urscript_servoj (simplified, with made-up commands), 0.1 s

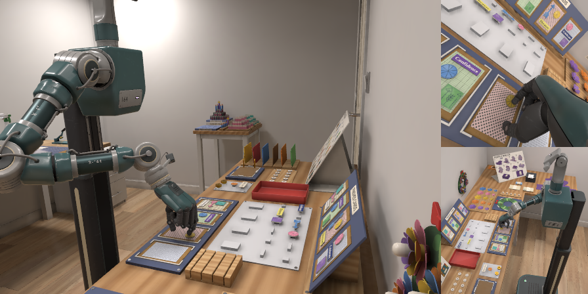R joints -7 52 -28 126 15 -68 52, 374 -203 22, -10 1 -99, 99 -5 -10, 21, tips 15 22 124, 15 71 125, 6 43 74, -10 40 66, -22 39 59. Torso joints 775. Base. Camera 740 -919 420, -31 93 -21, 95 31 -4
servoj([-0.1177, 0.9005, -0.4930, 2.1993, 0.2612, -1.1931, 0.9044])
rq_move(200)
set_thumb([0.015, 0.022, 0.124])
set_index([0.015, 0.071, 0.125])
set_middle([0.006, 0.043, 0.074])
set_ring([-0.010, 0.040, 0.066])
set_little([-0.022, 0.039, 0.059])
set_torso([0.775])
set_base([0.000, 0.000, 0.0000])

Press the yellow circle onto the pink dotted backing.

servoj([-0.1007, 0.9033, -0.4902, 2.2157, 0.2853, -1.2261, 0.8994])
rq_move(216)
set_thumb([0.015, 0.027, 0.124])
set_index([0.015, 0.066, 0.125])
set_middle([0.006, 0.044, 0.073])
set_ring([-0.010, 0.040, 0.065])
set_little([-0.021, 0.039, 0.059])
set_base([0.000, 0.000, 0.0001])
